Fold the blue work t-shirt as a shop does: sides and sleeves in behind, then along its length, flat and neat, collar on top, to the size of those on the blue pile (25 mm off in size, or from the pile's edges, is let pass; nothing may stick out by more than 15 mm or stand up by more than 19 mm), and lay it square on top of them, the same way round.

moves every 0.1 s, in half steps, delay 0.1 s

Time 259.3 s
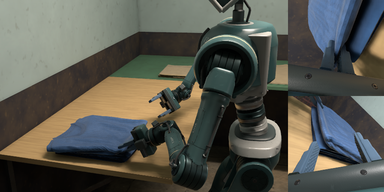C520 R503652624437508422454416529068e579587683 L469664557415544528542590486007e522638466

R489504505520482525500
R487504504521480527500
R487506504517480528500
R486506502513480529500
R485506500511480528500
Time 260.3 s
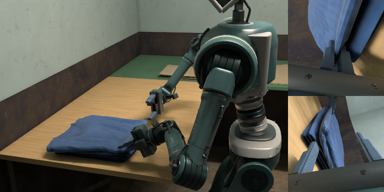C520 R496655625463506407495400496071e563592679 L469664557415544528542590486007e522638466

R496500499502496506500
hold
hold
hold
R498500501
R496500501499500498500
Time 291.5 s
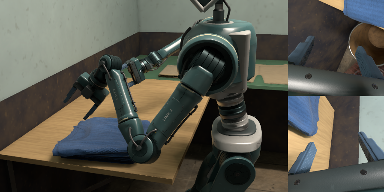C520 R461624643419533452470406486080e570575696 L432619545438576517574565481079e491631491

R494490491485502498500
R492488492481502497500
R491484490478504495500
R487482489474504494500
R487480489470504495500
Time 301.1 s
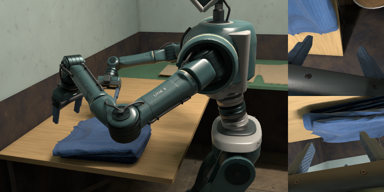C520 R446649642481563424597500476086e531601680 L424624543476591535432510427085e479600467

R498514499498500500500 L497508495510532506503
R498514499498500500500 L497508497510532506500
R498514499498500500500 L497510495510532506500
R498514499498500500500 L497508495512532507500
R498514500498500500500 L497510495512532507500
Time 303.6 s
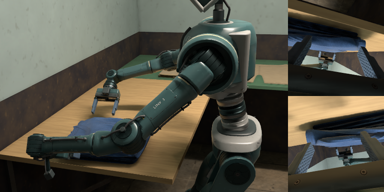C520 R444663640480557420597500476089e526609673 L420663545520557579403500525088e481617482

L500500500500498500500
hold
hold
R500498500502500500500 L498496500498500500500
R500496500504500499497 L498494500496500501497
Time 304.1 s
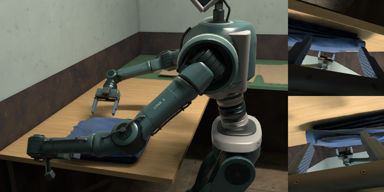C520 R444663640480557420597500476089e526609673 L420663545520558579403500524088e481617482

R498492499506500499500 L500490500494500501500
R498488499508502498494 L500486500492500502497
R499486496512502497500e504480516 L499484502488500503500
R499484496514500497497 L499482504486500503497
R497482495516500496500 L501480504484500504500
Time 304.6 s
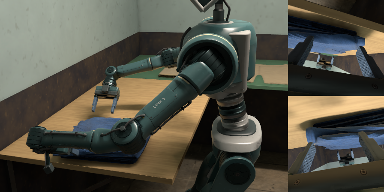C520 R443659639481565426597500476080e527605676 L420659546518565574403500524079e480615480

R497482495516500496496 L501480504484500504496
R499484494516500496500 L500480506484502504500
R499486494516500496497 L500482506484502504497
R498490492516502496500 L500486506484500504500
R496492493516502496500 L501492506483500504500
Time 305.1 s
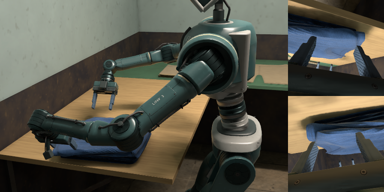C520 R443656638483574435597500475073e526601678 L420654547516575564403500525072e479612479

R496496493517500494500 L500494508482500502500
R496496491517498494496 L500496508484500502497
R497498488515498494500 L500496510484500502500
R497498486515500494500 L503498512484502502500
R497500486515500492500 L503498514484502502500
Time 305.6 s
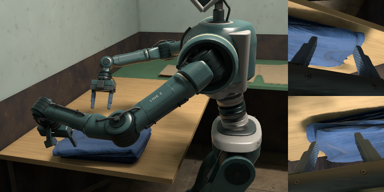C520 R442655635488584447597499476069e523597677 L420653549514584552403501525069e477609480

R497500486515498494500 L503498514484502502497
R496500484515498494500e479482489 L504498516484500502500e485484514
R496498484515500494496 L504498516484500502500
R494498485517500494500 L504498516484500502500
R496500484517500494497 L504500516484502500497
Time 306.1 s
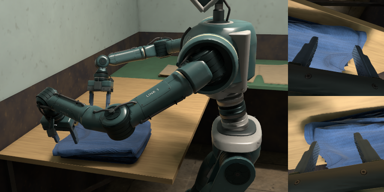C520 R441654631494592461597497476065e516592673 L421653554513592537403503525066e473605486

R494500483515500494500 L502498516484502500500
R496500484515498494500 L504500516482500502500
R496498484515498494500 L503498514482500502500
R496500484515500494500 L504500516484502502497
R494500485515500494500 L503500514484502502500
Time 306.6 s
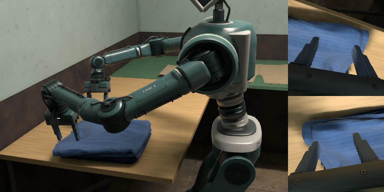C520 R440654627499596474597495477063e512590669 L422652557512597523403506525060e470603491

R497502486517500494497 L503500514484500502500
R497502488517500494500 L503502512484500502500
R497506488515500494500 L502506510484500504500
R496514491514500497500 L502514510484500504500
R498522492514500497500 L502522508484500504500
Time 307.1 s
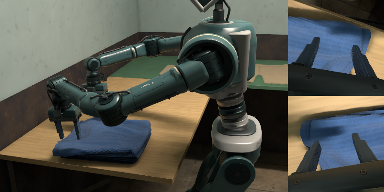C520 R439656624504599489597493476060e505589661 L423654561509599507403507525060e468601500

R498524492512500497500 L501524506488500503500
R499522494510500498500 L501522504490500502500
R499516496508498498500 L501518504492500502500
R500512498506500499500 L501512504494500501500
hold
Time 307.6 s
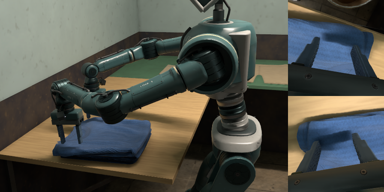C520 R438660622506600497597493476060e502590656 L423659562507600499403507524060e468602504

R500502498
L500500500
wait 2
R500502500 L500504500
R500506500 L500506502
R500510500 L501510504
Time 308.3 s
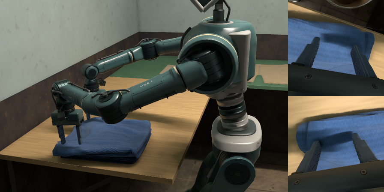C520 R438661622506600498597493475060e502590655 L423660562507600498403507524060e468602505

R500512500 L501512504
R500512500 L501512504
R500512500 L501512504
R500512500 L501514504
R500512500 L501514504
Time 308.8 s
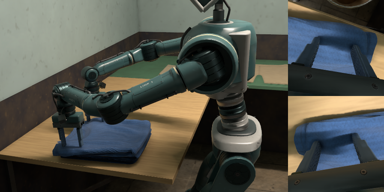C520 R438665622506600498597493475060e502592654 L423663563507600498403507524060e468603507

R500510498 L501510504
R500506500 L500506502
R500504500
L500502500
hold
hold
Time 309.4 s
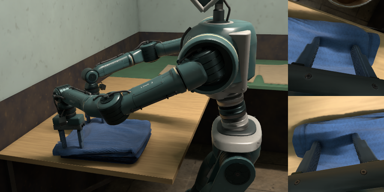C520 R438666622506600498597494475060e502593654 L424665564507600498403507524060e469604507

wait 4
L500502500
hold
L500504500
L500504500
R500504500 L500504500
L500504500
hold
L500504500
hold
hold
hold
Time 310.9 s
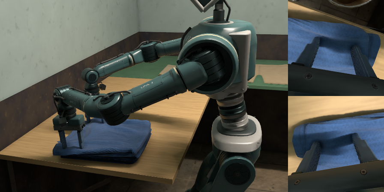C520 R438666622506600498597494475060e502593654 L424665564507600498403507524060e469604507

L500504500
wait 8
L500504502
R500502498
R499504496 L501504504
R499504494 L502504508
R498504492 L502504510
R498502490 L504504509
R498502490 L504504509
